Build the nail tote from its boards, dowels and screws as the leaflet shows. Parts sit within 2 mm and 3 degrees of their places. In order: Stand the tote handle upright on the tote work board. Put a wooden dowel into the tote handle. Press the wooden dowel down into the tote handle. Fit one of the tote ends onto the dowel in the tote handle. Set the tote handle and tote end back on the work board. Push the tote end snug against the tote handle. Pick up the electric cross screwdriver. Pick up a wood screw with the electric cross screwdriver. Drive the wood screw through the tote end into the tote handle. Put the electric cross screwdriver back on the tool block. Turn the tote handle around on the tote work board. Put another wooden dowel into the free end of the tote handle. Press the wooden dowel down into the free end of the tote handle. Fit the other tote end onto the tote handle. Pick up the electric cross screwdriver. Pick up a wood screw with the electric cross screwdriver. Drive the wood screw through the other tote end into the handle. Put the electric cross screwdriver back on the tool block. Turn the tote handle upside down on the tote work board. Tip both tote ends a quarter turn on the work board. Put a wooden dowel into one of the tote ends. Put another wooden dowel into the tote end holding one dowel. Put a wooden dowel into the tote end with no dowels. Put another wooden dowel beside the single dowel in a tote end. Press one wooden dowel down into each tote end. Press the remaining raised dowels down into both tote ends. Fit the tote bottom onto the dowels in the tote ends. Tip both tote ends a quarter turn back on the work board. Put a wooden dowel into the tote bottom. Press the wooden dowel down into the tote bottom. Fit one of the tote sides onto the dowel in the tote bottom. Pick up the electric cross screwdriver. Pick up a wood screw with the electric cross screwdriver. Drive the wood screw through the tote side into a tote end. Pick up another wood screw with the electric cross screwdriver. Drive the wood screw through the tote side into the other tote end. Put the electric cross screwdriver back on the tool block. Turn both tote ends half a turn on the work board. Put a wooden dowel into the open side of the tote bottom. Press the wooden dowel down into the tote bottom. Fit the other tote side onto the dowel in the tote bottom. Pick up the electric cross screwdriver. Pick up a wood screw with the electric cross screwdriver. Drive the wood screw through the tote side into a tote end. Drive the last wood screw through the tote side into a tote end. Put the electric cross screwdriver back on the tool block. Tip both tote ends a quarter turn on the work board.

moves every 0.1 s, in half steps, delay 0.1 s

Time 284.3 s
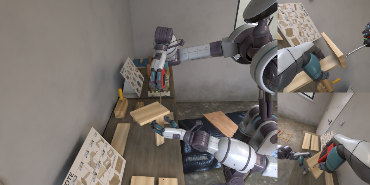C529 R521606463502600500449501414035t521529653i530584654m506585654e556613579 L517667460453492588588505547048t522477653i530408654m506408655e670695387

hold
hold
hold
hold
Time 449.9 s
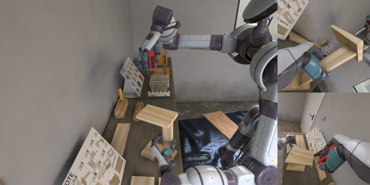C529 R511583466499600500423499436036t521528653i529583654m506585655e554583583 L525678432555501584584500445048t521476653i528407654m507407654e627696390

R544514394498484499500e472500426
R544512394498486499500 Lt504459487i501528493m499515496
R543512396499486502500
R541514402499486502500
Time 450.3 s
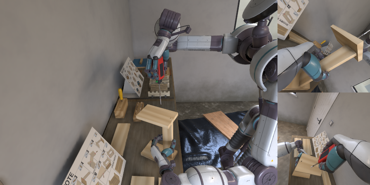C529 R519585445499600500430500428036t521528653i529583654m506585655e548582568 L525678432555501584584500445048t521476653i529407654m506407654e627696390

R534520420500488500500
R522524444498490499500
R511524470
R505522491
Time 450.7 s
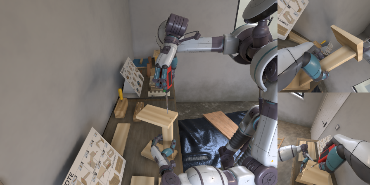C529 R525590430499600500436500423036t521528653i529583654m506585655e545583555 L525678432555501584584500445048t521476653i529407654m506407655e627696390

L500500500
hold
R500498500
hold
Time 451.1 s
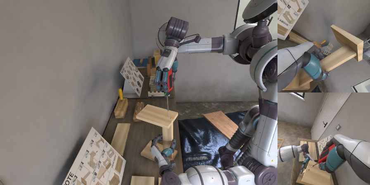C529 R525592429499600500436499423036t521528653i529583654m506585655e545586555 L525678432554501584584500446048t521476653i529407654m506407654e627696390

hold
hold
hold
hold
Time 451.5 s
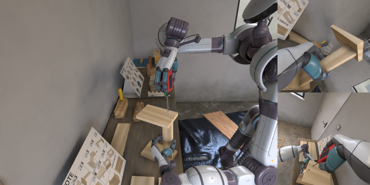C529 R525592429499600500436499423036t521528653i529583654m506585655e545586555 L525678432554501584584500446048t521476653i529407654m506407654e627696390

hold
hold
hold
hold
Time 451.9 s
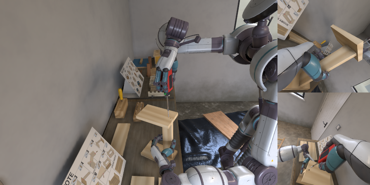C529 R525592429499600500436499423036t521528653i529583654m506585655e545586555 L525678432554501584584500446048t521476653i529407654m506407654e627696390

hold
hold
hold
hold
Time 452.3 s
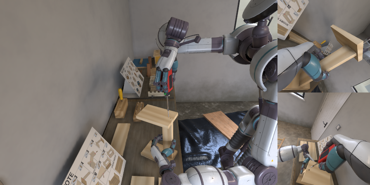C529 R525592429499600500436499423036t521528653i529583654m506585655e545586555 L525678432554501584584500446048t521476653i529407654m506407654e627696390

hold
hold
hold
hold
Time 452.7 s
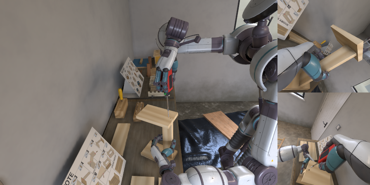C529 R525592429499600500436499423036t521528653i529583654m506585655e545586555 L525678432554501584584500446048t521476653i529407654m506407654e627696390

hold
R505500504
R508504506
R510508510502500501500
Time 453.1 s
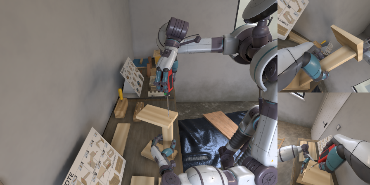C529 R526592430499600500436499423036t521528653i529583654m506585655e545586555 L525678432554501584584500446048t521476653i529407654m506407655e627696390

R508510509
R506508505
R503506503
hold
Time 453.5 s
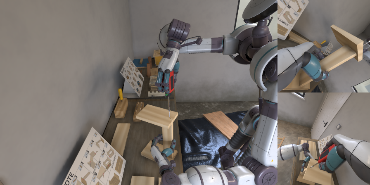C529 R527595431499600500436499423036t521528653i529583654m506585655e545587557 L525678432554501584584500446048t521476653i529407654m506407654e627696390

R500500500
hold
hold
hold
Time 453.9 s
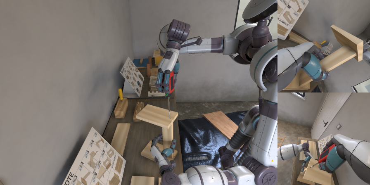C529 R527595431499600500436499423036t521528653i529583654m506585655e545588557 L525678432554501584584500446048t521476653i529407654m506407655e627696390

hold
hold
hold
hold
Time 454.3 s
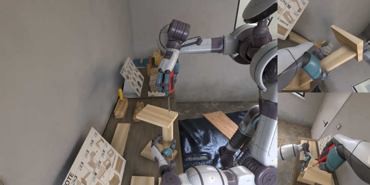C529 R527595431499600500436499423036t521528653i529583654m506585655e545588557 L525678432554501584584500446048t521476653i529407654m506407654e627696390

hold
hold
hold
hold
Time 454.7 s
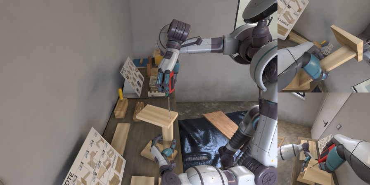C529 R527595431499600500436499423036t521528653i529583654m506585655e545588557 L525678432554501584584500446048t521476653i529407654m506407654e627696390

hold
hold
hold
hold
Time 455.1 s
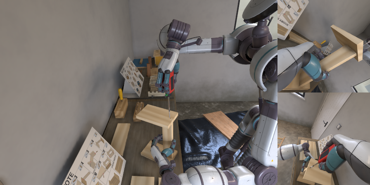C529 R527595431499600500436499423036t521528653i529583654m506585655e545588557 L525678432554501584584500446048t521476653i529407654m506407654e627696390

hold
hold
hold
hold
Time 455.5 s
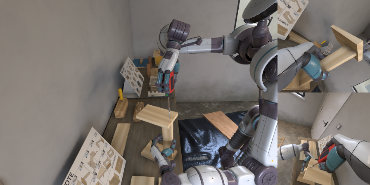C529 R527595431499600500436499423036t521528653i529583654m506585655e545588557 L525678432554501584584500446048t521476653i529407654m506407654e627696390

hold
hold
hold
hold
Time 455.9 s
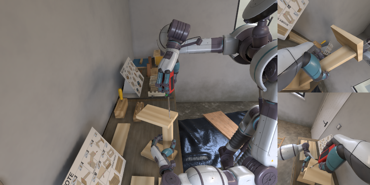C529 R527595431499600500436499423036t521528653i529583654m506585655e545588557 L525678432554501584584500446048t521476653i529407654m506407654e627696390

hold
hold
hold
hold
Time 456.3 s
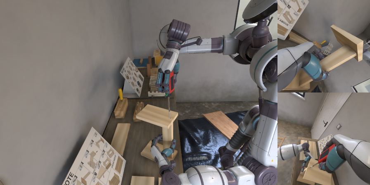C529 R527595431499600500436499423036t521528653i529583654m506585655e545588557 L525678432554501584584500446048t521476653i529407654m506407654e627696390

Lt505459487
hold
hold
hold
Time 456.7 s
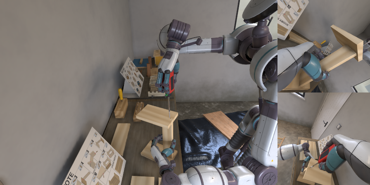C529 R527595431499600500436499423036t521528653i529583654m506585655e545588557 L525678432554501584584500446048t522476653i530407654m506407654e627696390

hold
hold
hold
hold
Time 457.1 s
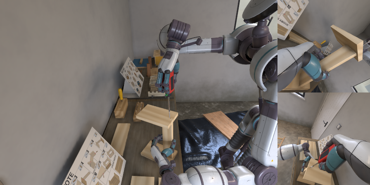C529 R527595431499600500436499423036t521528653i529583654m506585655e545588557 L525678432554501584584500446048t522476653i529407654m506407654e627696390

hold
hold
hold
hold
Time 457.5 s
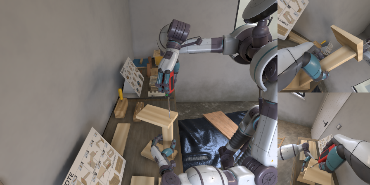C529 R527595431499600500436499423036t521528653i529583654m506585655e545588557 L525678432554501584584500446048t522476653i529407654m506407654e627696390

R503498500
R504498498502500501500
R507498498503500503500
R508498496502500504500
R510498498502500504500
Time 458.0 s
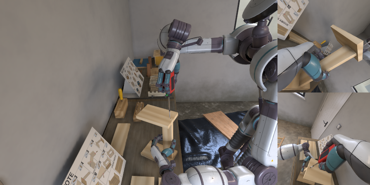C529 R528595431498600501436500423036t521528653i529583654m506585655e545587556 L525678432554501584584500446048t522476653i529407654m506407654e627696390

R507498498
R503498500502500501500
R500498500
hold
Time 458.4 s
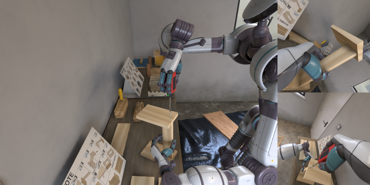C529 R529595430496600502436499423036t521528653i529583654m506585655e545586556 L525678432554501584584500446048t522476653i530407654m506407654e627696390

hold
hold
hold
hold
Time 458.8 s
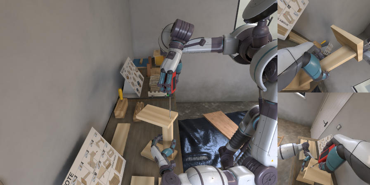C529 R529595430496600502437499423036t521528653i529583654m506585655e545586556 L525678432554501584584500446048t522476653i530407654m506407654e627696390

hold
hold
hold
hold
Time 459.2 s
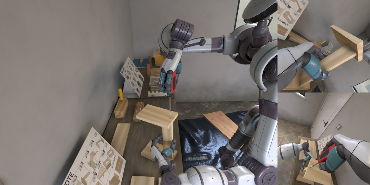C529 R529595430496600502436499423036t521528653i529583654m506585655e545586556 L525678432554501584584500446048t522476653i530407654m506407654e627696390

hold
hold
R500500500
hold
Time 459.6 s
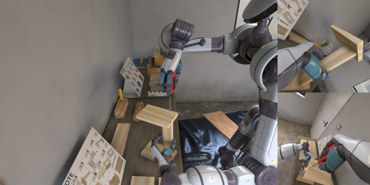C529 R529595430496600502436499423036t521528653i529583654m506585655e545586556 L525678432554501584584500446048t522476653i530407654m506407654e627696390

R500502500
hold
R500502500
R500502500
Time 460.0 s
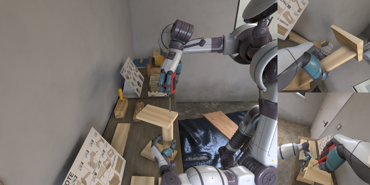C529 R529596430496600502436499423036t521528653i529583654m506585655e545586556 L525678432554501584584500446048t522476653i530407654m506407654e627696390

hold
R500502500
hold
R502502501
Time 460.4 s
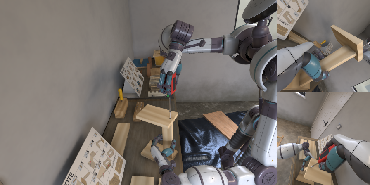C529 R529596430496600502436499423036t521528653i529583654m506585655e545587556 L525678432554501584584500446048t522476653i530407654m506407654e627696390

R502502501
hold
R500502500
hold
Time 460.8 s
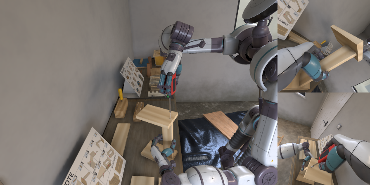C529 R529597431496600502436499423036t521528653i529583654m506585655e545587556 L525678432554501584584500446048t522476653i530407654m506407654e627696390

R500502500
R500502500
hold
R501502498
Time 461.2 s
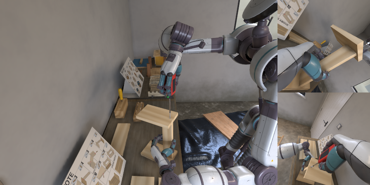C529 R529598431496600502436499423036t521528653i529583654m506585655e545588556 L525678432554501584584500446048t522476653i530407654m506407654e627696390

hold
R500502500
R500500500
R502502501
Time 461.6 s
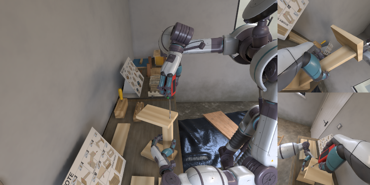C529 R529598430496600502436499423036t521528653i529583654m506585655e545588556 L525678432554501584584500446048t522476653i530407654m506407654e627696390

hold
R500502500
hold
R500502500
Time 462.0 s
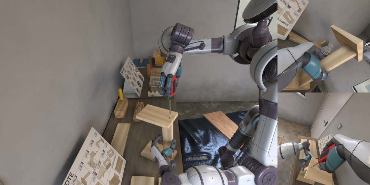C529 R529599431496600502436499423036t521528653i529583654m506585655e545589556 L525678432554501584584500446048t522476653i530407654m506407654e627696390

R500500500
R500502500
hold
hold
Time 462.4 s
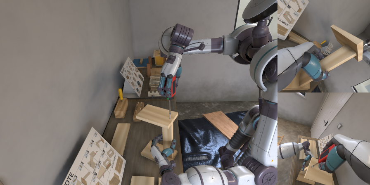C529 R529600431496600502436499423036t521528653i529583654m506585655e545589557 L525678432554501584584500446048t522476653i530407654m506407654e627696390

hold
hold
hold
hold
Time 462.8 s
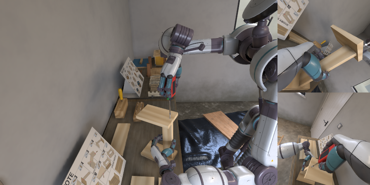C529 R529600430496600502436499423036t521528653i529583654m506585655e545589557 L525678432554501584584500446048t522476653i530407654m506407654e627696390

Rt505541486i500474491m501483493
hold
hold
hold
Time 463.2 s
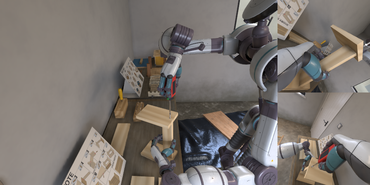C529 R529600431496600502436499423035t522528653i530583654m506585654e545589557 L525678432554501584584500446048t522476653i530407654m506407654e627696390

hold
hold
R500500500
R500502500
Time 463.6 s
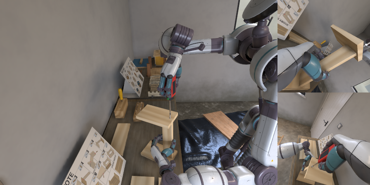C529 R529600431496600502436499423035t522528653i530583654m506585654e545589557 L525678432554501584584500446048t522476653i530407654m506407654e627696390

R502504501
R502502501
R500502500
R500502500
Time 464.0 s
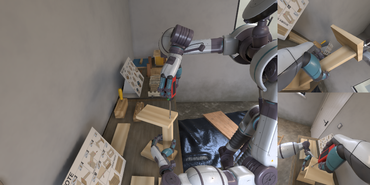C529 R529601431496600502437499423035t522528653i530583654m506585654e546590557 L525678432554501584584500446048t522476653i530407654m506407654e627696390

hold
R500502500
hold
hold
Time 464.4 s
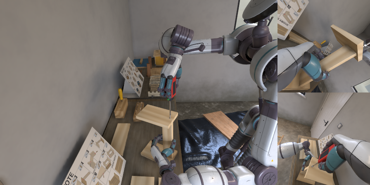C529 R529601431496600502436499423035t522528653i530583654m506585654e546590557 L525678432554501584584500446048t522476653i530407654m506407654e627696390

hold
R500508500t503541486
R500512500
R500514500
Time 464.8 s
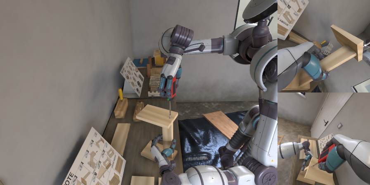C529 R529601431496600502436499423035t522528653i530583654m506585654e546590557 L525678432554501584584500446048t522476653i530407654m506407654e627696390

hold
R498514499
R498516499
hold
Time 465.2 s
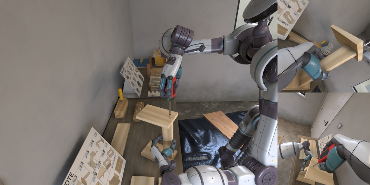C529 R529601431496600502437499423035t522528653i530583654m506585654e546590557 L525678432554501584584500446048t522476653i530407654m506407654e627696390

hold
R499516502
hold
hold
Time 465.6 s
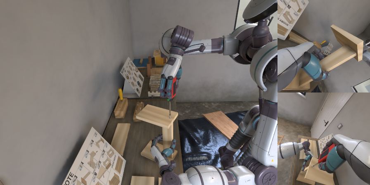C529 R529601430496600502437499422035t521528653i530583654m506585654e546591557 L525678432554501584584500446048t522476653i530407655m506407655e627696390

R497516500
hold
hold
R497516500
